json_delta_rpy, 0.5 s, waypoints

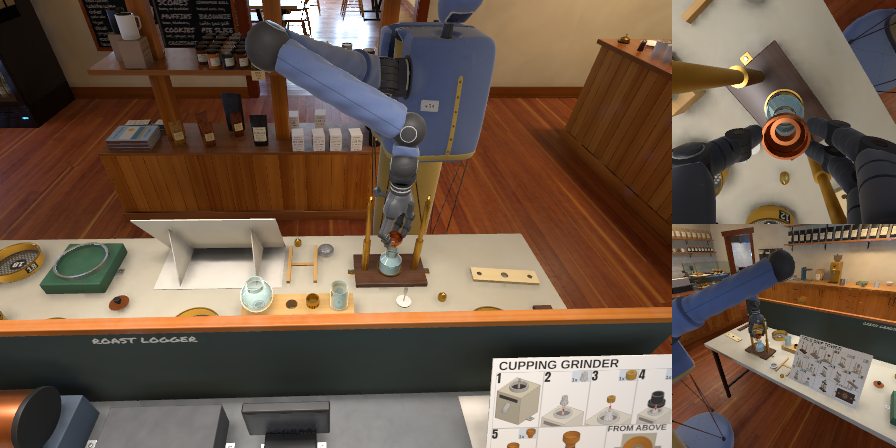R 632 -256 969, 0 1 -100, -73 69 0, 47, tips 0 -35 176, 15 34 178, -15 35 178. Base. Camera 1480 -507 1763, -76 6 -65, 7 100 1

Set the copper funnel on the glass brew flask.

{"arm": {"position": {"x": 1.0, "y": -0.3, "z": -5.4}, "rotation": {"roll": 0.1, "pitch": 0.0, "yaw": 0.0}, "grip": 0.22, "thumb": {"thumb_x": 0.0, "thumb_y": 19.4, "thumb_z": -5.7}, "index": {"index_x": 0.0, "index_y": -14.4, "index_z": -3.6}, "middle": {"middle_x": 0.0, "middle_y": -15.5, "middle_z": -4.3}}}
